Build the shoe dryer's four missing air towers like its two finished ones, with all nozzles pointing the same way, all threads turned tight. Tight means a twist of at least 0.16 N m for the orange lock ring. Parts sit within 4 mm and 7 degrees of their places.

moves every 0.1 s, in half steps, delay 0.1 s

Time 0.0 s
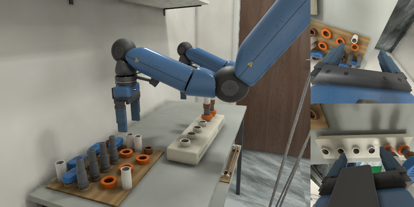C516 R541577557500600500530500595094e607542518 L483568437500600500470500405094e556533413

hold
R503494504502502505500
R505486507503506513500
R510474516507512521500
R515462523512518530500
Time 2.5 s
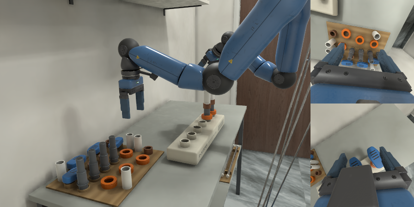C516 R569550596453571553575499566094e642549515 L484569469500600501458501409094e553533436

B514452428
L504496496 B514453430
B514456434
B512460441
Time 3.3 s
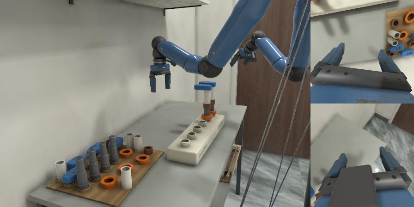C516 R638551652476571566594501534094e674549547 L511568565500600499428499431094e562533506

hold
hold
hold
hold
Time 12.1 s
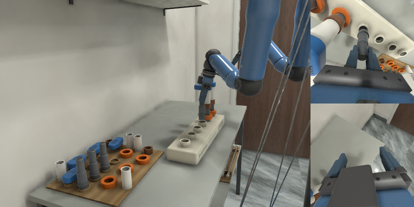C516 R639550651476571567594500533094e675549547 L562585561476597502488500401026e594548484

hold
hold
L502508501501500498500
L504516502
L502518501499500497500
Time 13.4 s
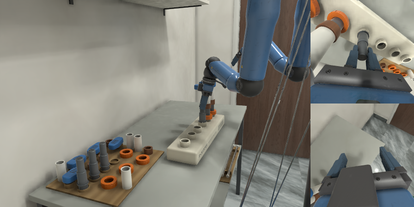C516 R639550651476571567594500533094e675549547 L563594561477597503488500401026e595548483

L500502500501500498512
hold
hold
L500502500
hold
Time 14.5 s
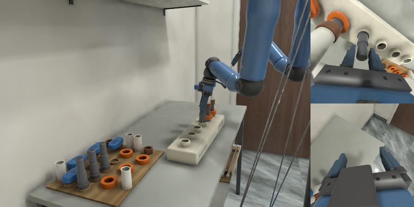C516 R639550651476571567594500533094e675549547 L563595561477597503488501401038e595549482

L497444501499494502500
L494440499499488502500
L487454496500478500500
L477476488500466500500
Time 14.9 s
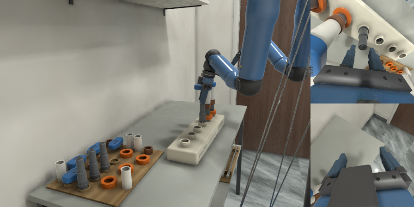C516 R639550651476571567594500533094e675549547 L563584561477597502493500400038e594548485

L458500472500456496500
L444518456502452487500
L433526442504452482500
L426528432508454479500
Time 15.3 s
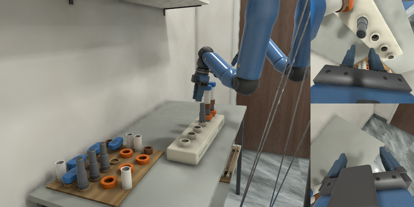C516 R639550651476571567594500533094e675549547 L554583556482598496524500403038e592548486

L425532431511456479500
L426534432511458479533
L428538433514460480500
L429542436517460479500
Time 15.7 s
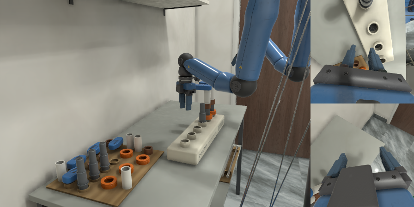C516 R639550651476571567594500533094e675549547 L537590541500600500555500417038e588548482

L428544438518458482500
L428542438519456485500
L426540437518456487500
L425538436519454489500
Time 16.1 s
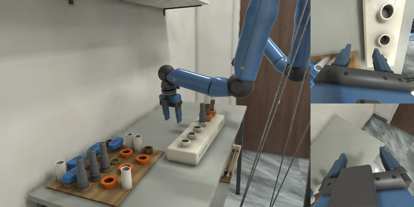C516 R639550651476571567594500533094e675549547 L522599527512598515579500439067e583548478

L425536431517454493500
L426536430516456495500
L426538430515458496500
L427540430512462499500
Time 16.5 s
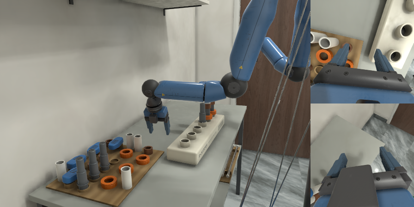C516 R639550651476571567594500533094e675549547 L505608512511594533595499469071e576547475

L435540437509468500500
L444540446509474500500
L458532459506482501500
L473520473504490502500
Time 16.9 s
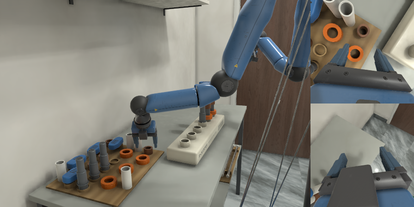C516 R639550651476571567594500533094e675549547 L490617498503590543600499494071e566544471

L487508487
L497502496500498500500
hold
hold
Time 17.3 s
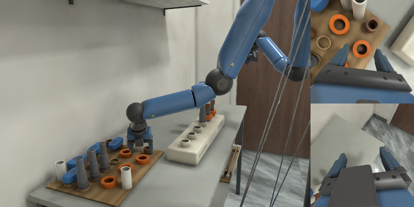C516 R639550651476571567594500533094e675549547 L487620495501589545600500499071e562542469

L501510503
L501522503
L500532500
L500538500
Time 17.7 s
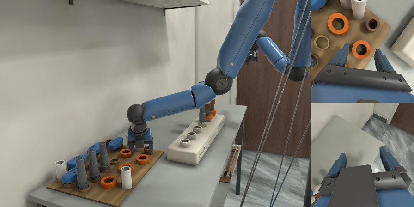C516 R639550651476571567594500533094e675549547 L487622495501589545600500499071e561542469

L500536500
L500528500
L500516500
L500506500
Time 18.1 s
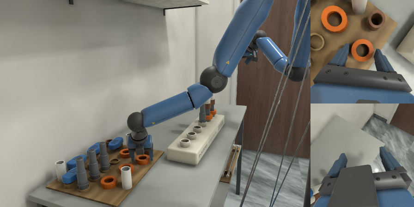C516 R639550651476571567594500533094e675549547 L487629495501589545600499499071e557540469

hold
hold
L500498500500500500479
hold
hold
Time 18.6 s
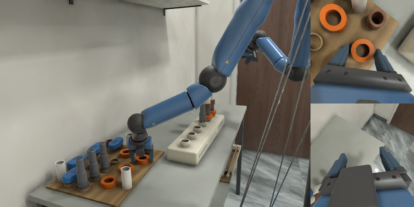C516 R639550651476571567594500533094e675549547 L487630495501589545600500499071e556539469

hold
hold
hold
hold
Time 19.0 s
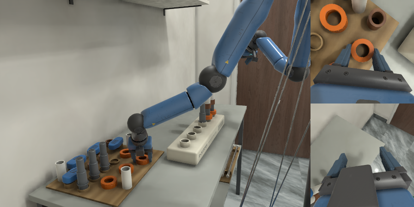C516 R639550651476571567594500533094e675549547 L487630495501589545600500499058e556539469

hold
L502482501500500500490
L507462504
L519446516
L535434529
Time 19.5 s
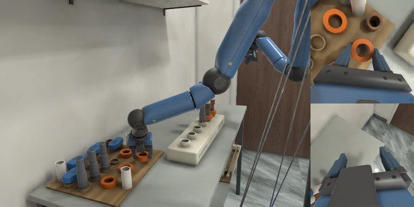C516 R638550651477571567594500533094e675549547 L488625496501589545600500499058e560541469

L550432543502498501500
L563436554
L569444559500498500500
L570448562
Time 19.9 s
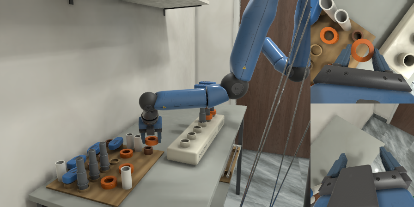C516 R639550651477571567594500533094e675549547 L499611505499589545600501500058e576547471

L570450562503498499500
L572450562503496499500
L572452562
L572452562501498498500
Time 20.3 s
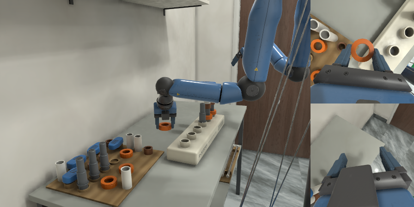C516 R639550651477571567594500533094e675549547 L513601517498589545600501503058e592549471

L572452562501498498500
L572454562
L572454562503498499500
L572456562503496499500
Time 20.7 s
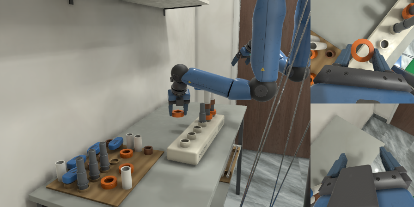C516 R639550651477571567594500533094e675549547 L531589532498589545600500504058e601549468

L573458565
L574460566500498500500
L576468567500498500500
L576480567501498498500
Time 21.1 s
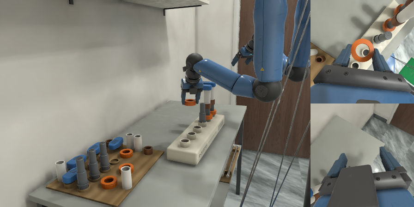C516 R639550651477571567594500533094e675549547 L547580546496589545600501507058e603549465

L568498561501498498500
L559512552
L544518537500498500500
L526516524
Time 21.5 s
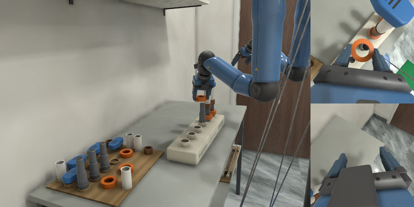C516 R639550651477571567594500533094e675549547 L562581559496589545600500508058e601549464

L511510510
L503502504
L500500500
hold
hold
